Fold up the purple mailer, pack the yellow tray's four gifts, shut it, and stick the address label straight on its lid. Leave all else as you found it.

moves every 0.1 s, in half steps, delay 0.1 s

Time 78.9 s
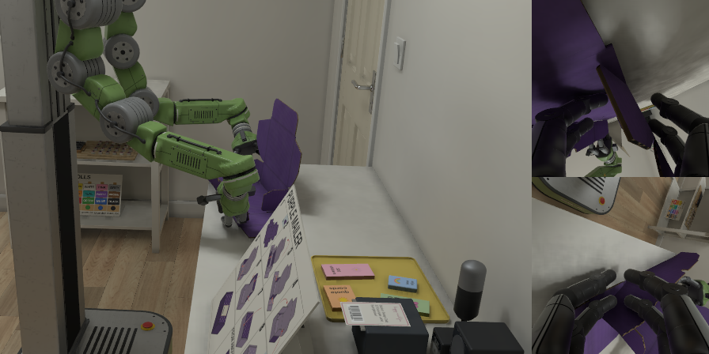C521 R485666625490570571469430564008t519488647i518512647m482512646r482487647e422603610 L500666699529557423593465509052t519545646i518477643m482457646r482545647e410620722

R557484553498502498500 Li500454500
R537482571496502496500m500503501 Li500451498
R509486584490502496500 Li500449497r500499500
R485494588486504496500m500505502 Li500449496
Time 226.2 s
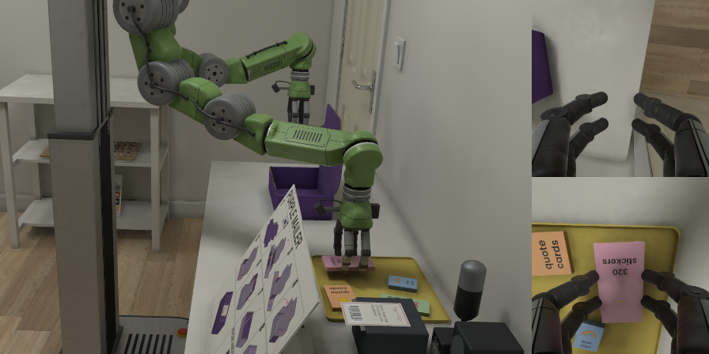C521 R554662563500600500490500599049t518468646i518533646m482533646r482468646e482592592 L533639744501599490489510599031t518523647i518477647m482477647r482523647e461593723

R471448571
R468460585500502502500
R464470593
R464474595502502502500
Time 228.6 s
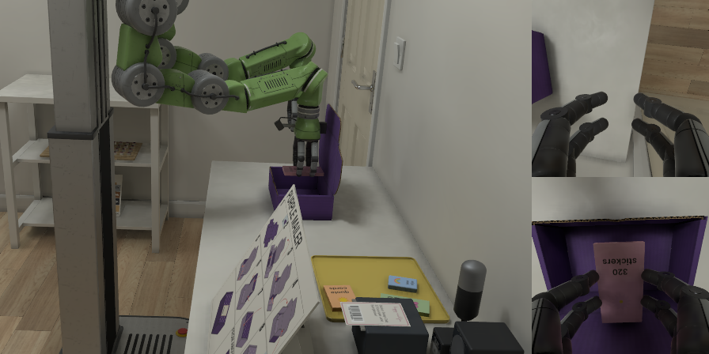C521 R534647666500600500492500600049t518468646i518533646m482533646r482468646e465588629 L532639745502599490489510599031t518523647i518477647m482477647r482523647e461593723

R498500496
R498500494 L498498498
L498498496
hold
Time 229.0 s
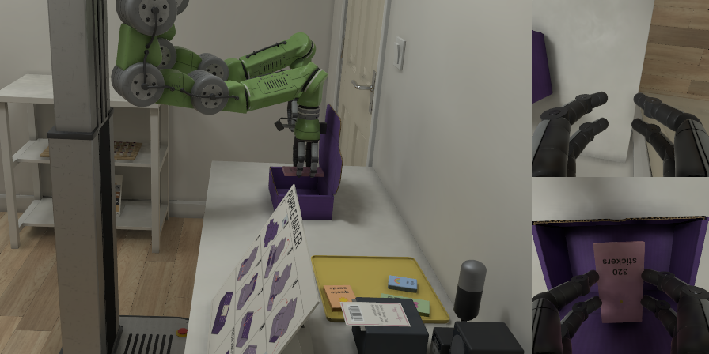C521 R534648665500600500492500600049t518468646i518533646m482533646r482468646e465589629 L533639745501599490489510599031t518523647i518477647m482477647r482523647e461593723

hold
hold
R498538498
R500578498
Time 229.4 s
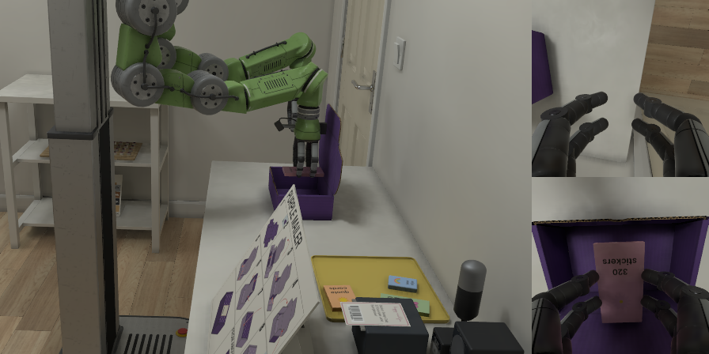C521 R534648665500600500492500600049t518468646i518533646m482533646r482468646e465589629 L532639744501599490489510599031t518523647i518477647m482477647r482523647e461593723

R500594498
R500586500
R498564498
R498538498t500526491i500461484m500461485r500537486
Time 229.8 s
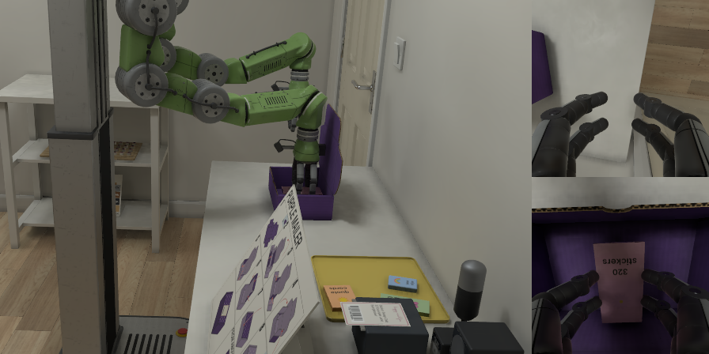C521 R534665665499600500492500600049t518468646i518533646m482533646r482468646e466595630 L533639744501599490489510599031t518523647i518477647m482477647r482523647e461593723

R498516498t500509498i500485497m500486497r500514497
Rt500499500i500500501m500500501r500500501
R496502498t500499500i500501500m500501500r500499500
Rt500499500i500502500m500502500r500499500
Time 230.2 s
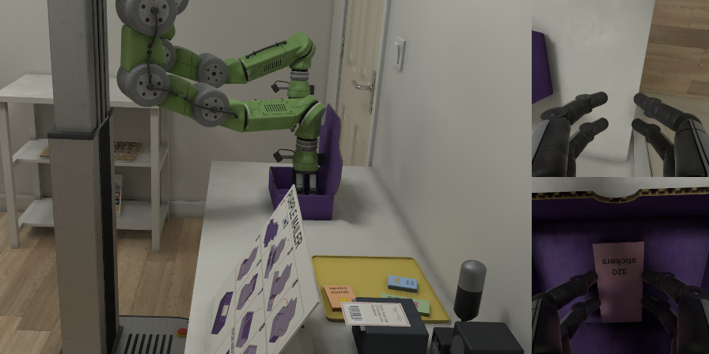C521 R534670665500600500492500600051t518466646i518533646m482534646r482467646e466597630 L532639744502599490489510599031t518523647i518477647m482477647r482523647e461593723

Rt500499500i500502500m500502500r500499500
Rt500495500i500506500m500505500r500495500
Rt500490500i500511500m500510500r500489500
Rt500493500i500512500m500512500r500488500
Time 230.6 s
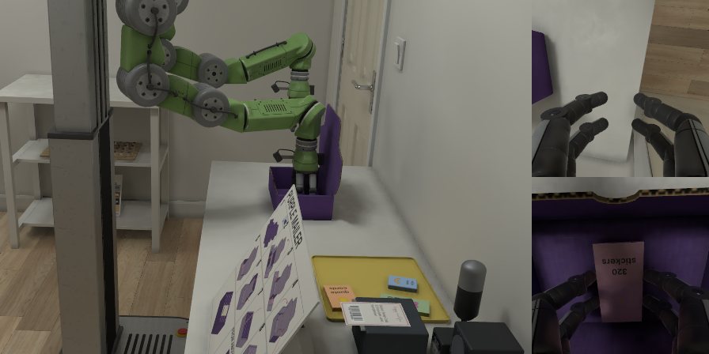C521 R534670665500600500492500600056t518463646i518536646m482536646r482465646e466597629 L533639744501599490489510599031t518523647i518477647m482477647r482523647e461593723

Ri500510500m500510500r500489500
Ri500507500m500507500r500493500
hold
hold
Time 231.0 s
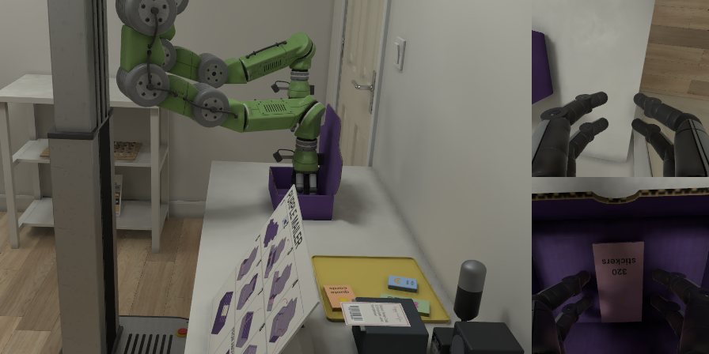C521 R534670665500600500492500600074t518456646i518547646m482547646r482453646e466597629 L532639744501599490489510599031t518523647i518477647m482477647r482523647e461593723

Ri500501501m500501501r500499501
Ri500499501m500499501r500500501
Rr500501501
R496496498i500498500m500498500r500502500
R496458498i500497500m500497500r500503500
R498416498i500497500m500496500r500503500
R498398490
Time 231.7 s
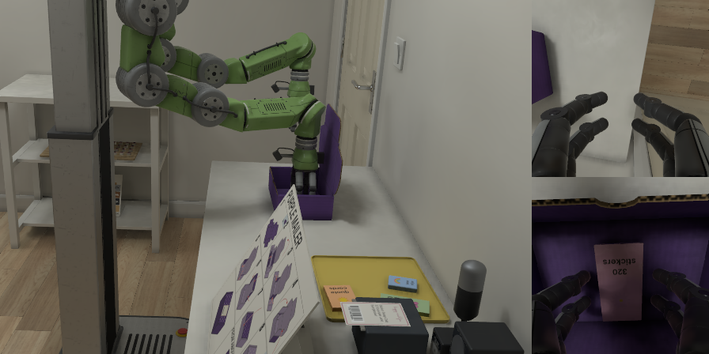C521 R534667665500600500492500600074t518456646i518547647m482547647r482453647e465596629 L533639744501599490489510599031t518523647i518477647m482477647r482523647e461593723

R496408478i500498500r500502500
R497430456
R497454434
R498476410
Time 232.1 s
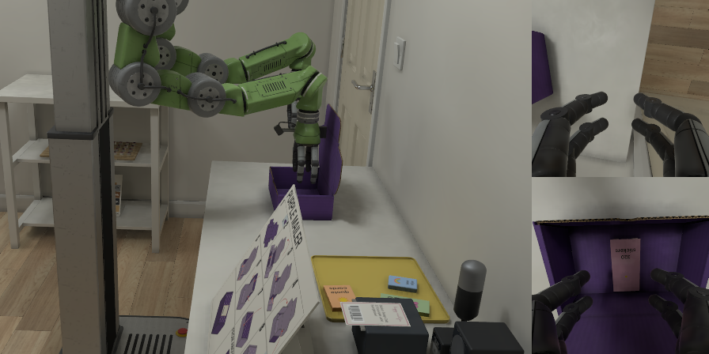C521 R533648661501600500492500600072t518456646i518544647m482544647r482456647e463590627 L532639744501599490489510599031t518523647i518477647m482477647r482523647e461593723

R498490394e481510464 Le502498500
R496496388e481512466
R496496390t500497501i500503500m500503500r500497500e485508468
R498498390t500491501i500508500m500508500r500492500e489506472
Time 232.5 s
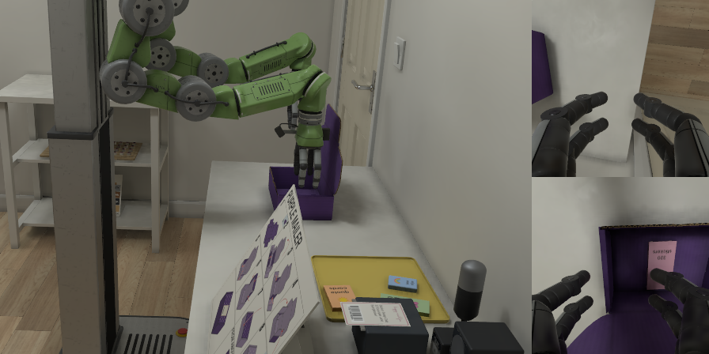C521 R533645640500600501492499600072t518456646i518544647m482544647r482456647e459591619 L533639744501599490489510599031t518523647i518477647m482477647r482523647e461593723

R502500390t500486500i500514500m500514500r500486500
R506500390498498500500t500488500i500513500m500513500r500487500
R508500392
R512500392498498500500t500497500
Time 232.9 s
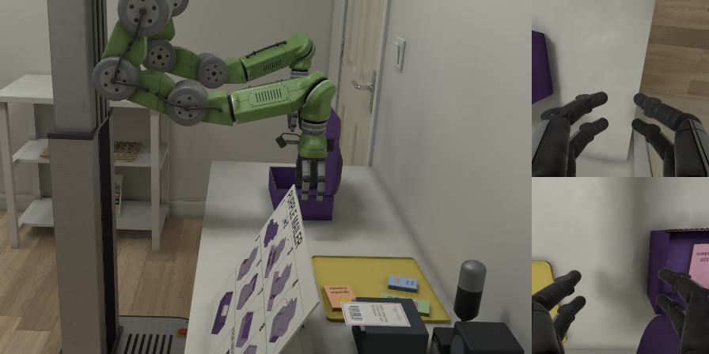C521 R534645617500600501492499600097t518443647i518556647m482557647r482444647e457592613 L532639744502599490489510599031t518523647i518477647m482477647r482523647e461593723

R514502390498498500500
R516502390498498500500
R516502392498498500500
R516502392
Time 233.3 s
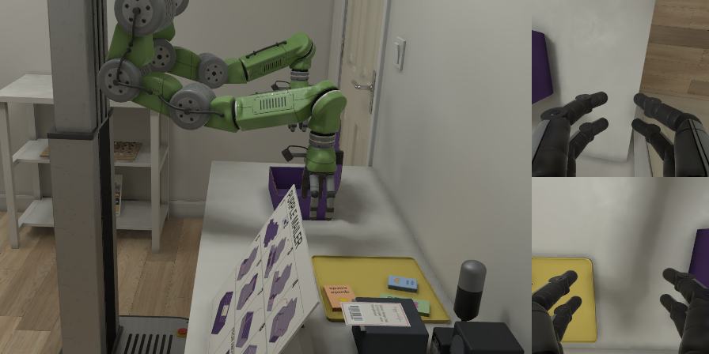C521 R537646593500600501490499599103t518440647i518560647m482560647r482440647e462592607 L533639744502599490489510599031t518523647i518477647m482477647r482523647e461593723

R514504392498498498500
R516506392498496498500
R516508394
R516508392
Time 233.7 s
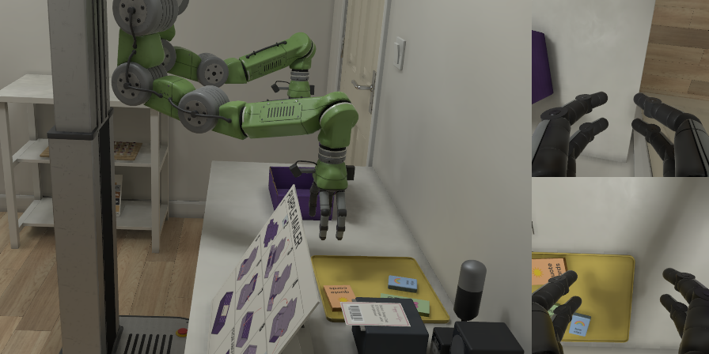C521 R540647570500600501488499599103t518440647i518560647m482560647r482440647e469591598 L533639744502599490489510599031t518523647i518477647m482477647r482523647e461593723

R516508392496498498500
R518510394
R516514398498498498500
R514528414498498498500
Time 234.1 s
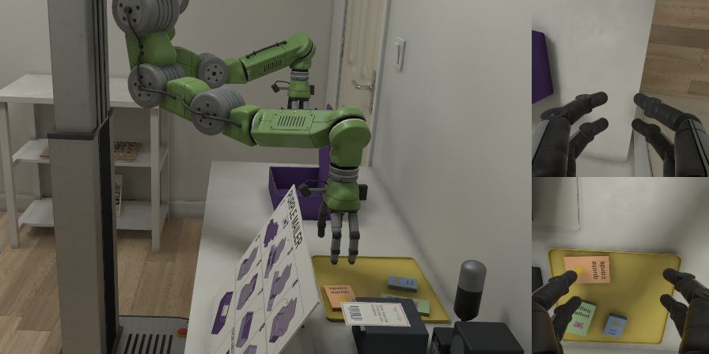C521 R544650547500600501487499599103t518440647i518560647m482560647r482440647e477588586 L533639744502599490489510599031t518523647i518477647m482477647r482523647e461593723

R509540436
R505530466
hold
hold
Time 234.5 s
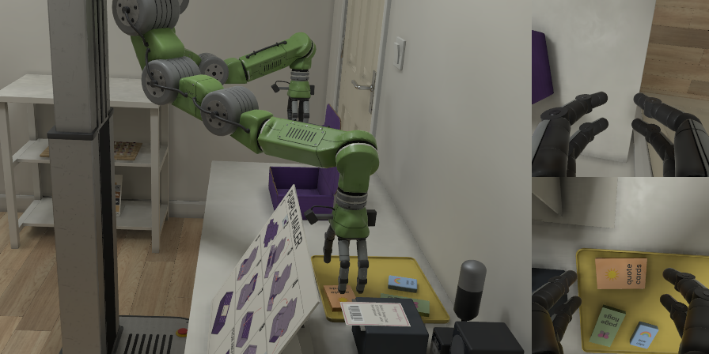C521 R546656533500600501486499599103t518440647i518560647m482560647r482440647e483586577 L533639744502599490489510599031t518523647i518477647m482477647r482523647e461593723

hold
hold
hold
R500500504 L498500502
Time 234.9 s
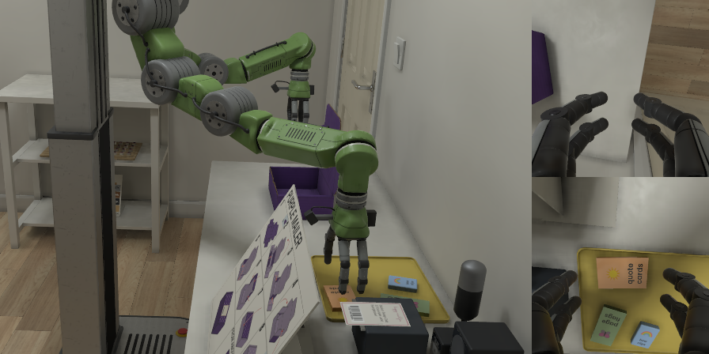C521 R546656533500600500486500599103t518440647i518560647m482560647r482440647e483586577 L532639744502599490489510599031t518523647i518477647m482477647r482523647e461593723

hold
R498498504
hold
hold
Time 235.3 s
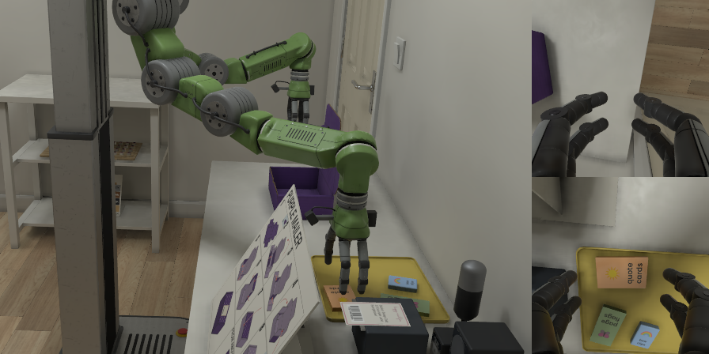C521 R546656533500600500486500599103t518440647i518560647m482560647r482440647e483586577 L532639744501599490489510599031t518523647i518477647m482477647r482523647e461593723

R500534504500502500500e508494498
R502568506500504500500
R500570504
R500546502
